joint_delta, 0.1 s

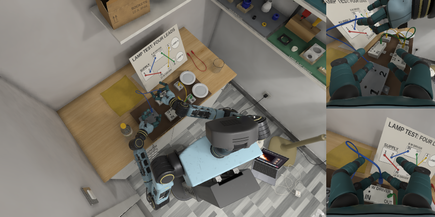R joints 27 9 -59 107 -25 -61 122, 534 77 198, 90 31 -30, 40 -86 33, 66, tips 19 -41 131, 19 41 131, -19 9 127, -19 -9 126. L joints -31 14 13 133 77 -56 30, 404 162 154, 64 -71 -29, -74 -67 -1, 66, tips 19 41 131, 19 -41 131, -19 -26 131, -19 25 131. Torso joints 825. Base. Camera 35 256 1260, 33 -14 -94, -39 -92 0

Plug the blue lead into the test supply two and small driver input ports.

R580501506546602413363501t500500499i500500500m500487492r500513493 L522534517531504460553500t500500500i500500500m500500500r500500500 B500500500
